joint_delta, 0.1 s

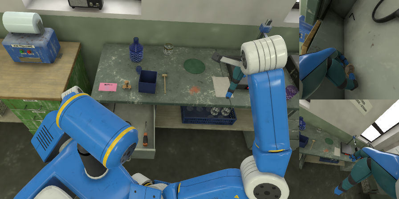R joints 121 72 -51 81 93 -115 40, 471 -241 855, 0 0 -100, 100 0 0, 96, tips 15 -12 123, 21 106 124, 4 106 125. L joints 48 53 -116 106 30 -81 153, 293 345 0, -23 11 -97, -50 -87 2, 21, tips 17 -22 107, 17 -70 108, 6 -45 64. Torso joints 667. Base. Camera -35 -234 1317, 51 31 -81, 57 -82 5

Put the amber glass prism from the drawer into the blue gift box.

R500500500500500500500500 L511500508512517486490484t500494498i501507498m500500500 B500500500
